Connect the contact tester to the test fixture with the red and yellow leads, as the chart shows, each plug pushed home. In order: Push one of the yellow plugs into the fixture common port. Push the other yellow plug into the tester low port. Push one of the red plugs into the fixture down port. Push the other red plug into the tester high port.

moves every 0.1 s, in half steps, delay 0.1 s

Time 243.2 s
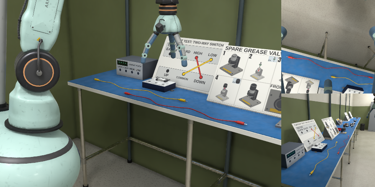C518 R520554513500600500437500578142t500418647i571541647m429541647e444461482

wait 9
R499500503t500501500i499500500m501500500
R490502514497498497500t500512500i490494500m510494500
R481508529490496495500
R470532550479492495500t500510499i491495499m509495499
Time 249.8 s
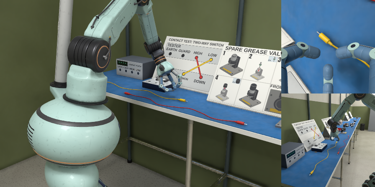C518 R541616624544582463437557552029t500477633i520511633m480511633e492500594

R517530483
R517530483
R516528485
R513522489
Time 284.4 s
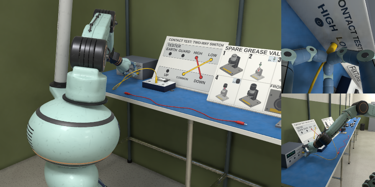C518 R489618719562561550579453460001t500490632i504503630m490506633e456530618

hold
hold
R512500508
R504500500
R500500494
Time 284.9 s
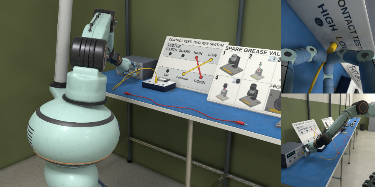C518 R489618719562560550579453460001t500491633i504503631m491506634e456529618

R496498491
R495498493
hold
Ri494497495
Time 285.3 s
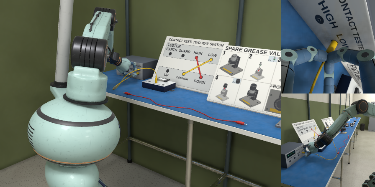C518 R489618718562560550578453459000t500491634i505503632m493506635e456528617

hold
R500500500
hold
hold
hold
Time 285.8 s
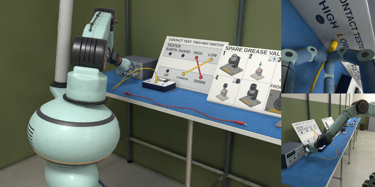C518 R489619718562560550578453460000t500491634i505503632m493506635e456528617

hold
R497498497t500504496i497499497m507494493
R494498496t500495498i506504499m497500496
Rt500487501i513508501m489504498
Rt500486500i514508502m487506499
Rt500491500
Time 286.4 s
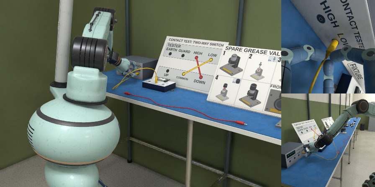C518 R488618718562560550578453460024t500478633i517510632m484510632e455528617

hold
Rm498501500
hold
R500498500
hold
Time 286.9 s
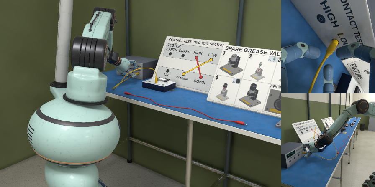C518 R488618718562560550578453460030t500477632i520511633m480512632e455528617

R498496501
R497496499
R494490496
R488484492
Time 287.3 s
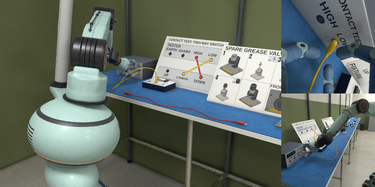C518 R487617717562560550578453460030t500477632i520511633m480512632e455526617

R482476487498500501500
R477470483
R476448481
R478426483
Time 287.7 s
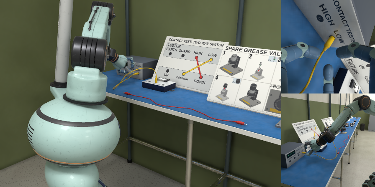C518 R482607714562561550579453460030t500477632i520511633m480512632e453518614

R484428487
R490450491
R494472496
hold
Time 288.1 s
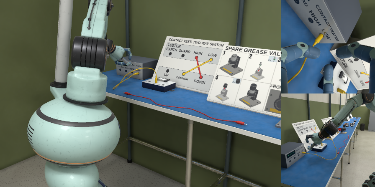C518 R480598712562561550579453460030t500477632i520511633m480512632e452509610

hold
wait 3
R503500501
hold
hold
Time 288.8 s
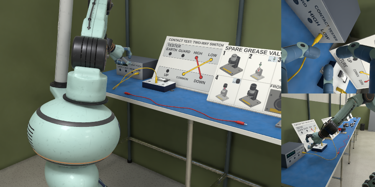C518 R480598712562561550579453460030t500477632i520511633m480512632e452509610

hold
R503490497493494494500
R508482488485486489500
R521474471475478484500
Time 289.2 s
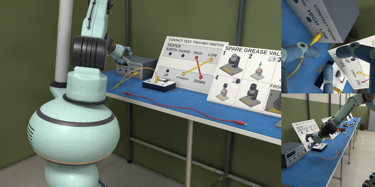C518 R482595710562561549578445470030t500477632i520511633m480512632e453507609

R533472451464472479500
R539474440460470479500
R545478434460472479500
R552480427458474480500
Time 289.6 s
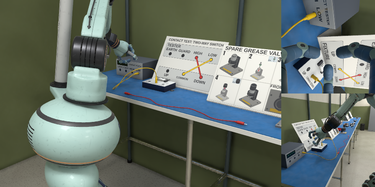C518 R489590698561564546572431501030t500477632i520511633m480512632e458496602

R553484424459474481500
R554486422459474483500
R555488419458474484500
R556490417458476484500
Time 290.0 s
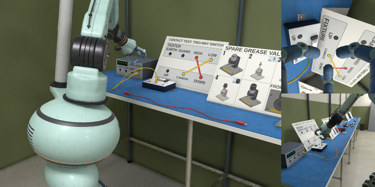C518 R501587681562569538558427537030t500477632i520511633m480512632e465486592

R558494416458476486500
R559496413459476488500
R561496413457476488500
R561498413457476488500
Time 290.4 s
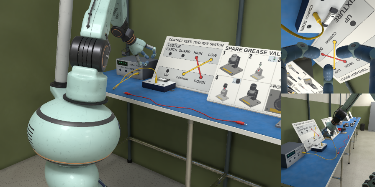C518 R514586662563573528541438567030t500477632i520511633m480512632e471479583

R562500410458478490500
R562500410459478492500
R564502409459478494500
R562506410460480496500
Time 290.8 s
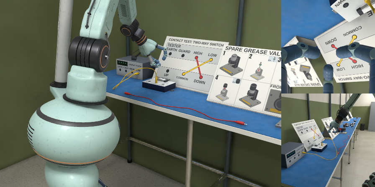C518 R529586640563576515522464591030t500477632i520511633m480512632e476474574

R563508408458480497500
R565508407459480498500
R565510407460480500500
R565512407460480502500
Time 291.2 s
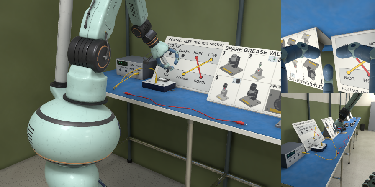C518 R542588621562578504508489599030t500477632i520511633m480512632e481472567

R565514407461482504500
R563516408462482506500
R564518409462482506500
R565520407462482508500
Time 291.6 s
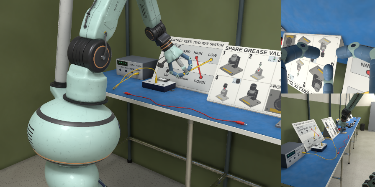C518 R558592598559580488491521597030t500477632i520511633m480512632e488473563

R565522407463482510500
R566524409464480512500
R565528411464480513500
R563532412467480515500
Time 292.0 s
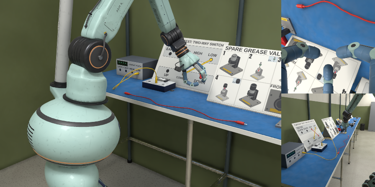C518 R570597580554581477476542588030t500477632i520511633m480512632e497477560

R563536412468478516500
R563540417468476518500
R560544422469474520500
R550546434474474521500
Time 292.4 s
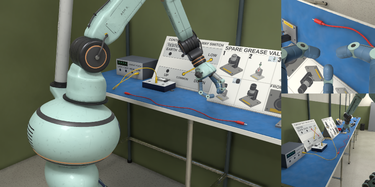C518 R583606561547582467454555570030t500477632i520511633m480512632e509484557

R540546448477474519500
R527536469483480513500
R513526484488486509500
R505512496495492504500
